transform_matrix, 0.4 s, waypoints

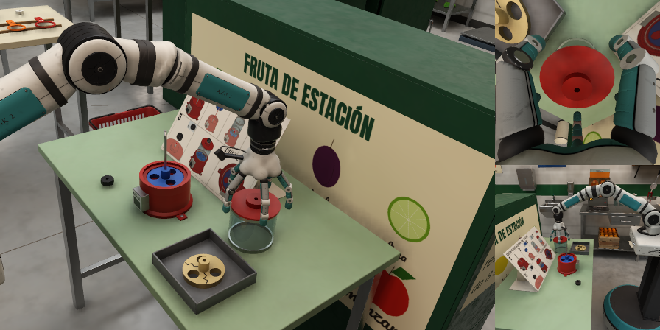R 747 -46 126, 0 0 -100, 100 -7 0, 148, tips 0 -82 147, 78 -25 147, 49 66 147, -48 66 147, -78 -25 147. Camera 130 -802 843, 51 67 -54, 83 -56 9
matrix: 0.067 0.998 -0.001 0.747 0.998 -0.067 0.000 -0.046 0.000 -0.001 -1.000 0.126; gripper: 0.148; thumb: 0.000 -0.082 0.147; index: 0.078 -0.025 0.147; middle: 0.049 0.066 0.147; ring: -0.048 0.066 0.147; little: -0.078 -0.025 0.147

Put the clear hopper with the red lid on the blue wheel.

matrix: 0.064 0.998 0.001 0.746 0.998 -0.064 0.000 -0.046 0.000 0.001 -1.000 0.087; gripper: 0.149; index: 0.077 -0.025 0.147; ring: -0.049 0.067 0.147; little: -0.077 -0.025 0.147
